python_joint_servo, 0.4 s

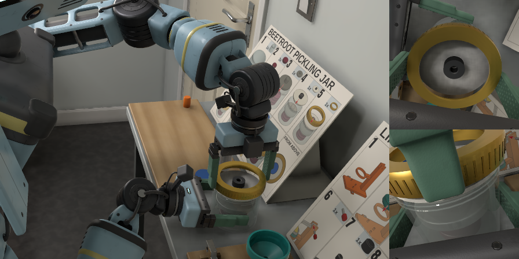R joints 44 7 -45 117 -44 -66 -130, 553 -59 40, 99 -2 -17, -2 -100 -1, 99. L joints 137 -4 -109 63 -65 81 156, 556 -60 108, 0 0 -100, 100 7 0, 106. Torso joints 371. Base. Camera 228 -792 690, 25 82 -52, 97 -25 8
right.servo_j([0.763, 0.123, -0.791, 2.036, -0.760, -1.144, -2.267])
right.gripper.move(0.099)
left.servo_j([2.394, -0.078, -1.905, 1.092, -1.131, 1.408, 2.721])
left.gripper.move(0.106)
torso.move(0.371)
base.move(0.000, 0.000, 0.000)

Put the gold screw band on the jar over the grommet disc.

right.servo_j([0.763, 0.123, -0.792, 2.038, -0.758, -1.145, -2.268])
right.gripper.move(0.089)
left.servo_j([2.376, -0.076, -1.915, 1.102, -1.143, 1.387, 2.728])
left.gripper.move(0.096)
